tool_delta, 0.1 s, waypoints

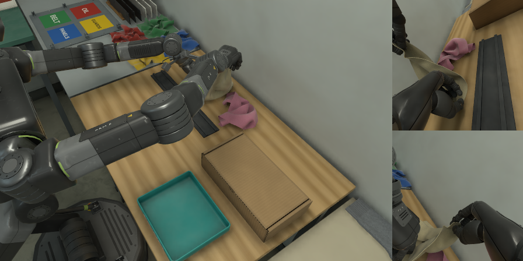R 110 679 895, 20 91 38, 42 -42 81, 0, tips 17 48 121, 27 55 126, 4 52 124, -13 48 122, -28 50 110. L 8 827 915, 2 100 -1, -93 2 38, 8, tips 16 -39 122, 21 -60 124, 4 -64 124, -12 -62 122, -27 -63 109. Base. Camera 841, 0 76 65, 100 0 0

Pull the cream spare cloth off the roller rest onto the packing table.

R500500500t502522488i493483492m501493497r500500500l500500500 L499498504500500499492t502479490i499513496m500507498r500502500l500502500 B500501500
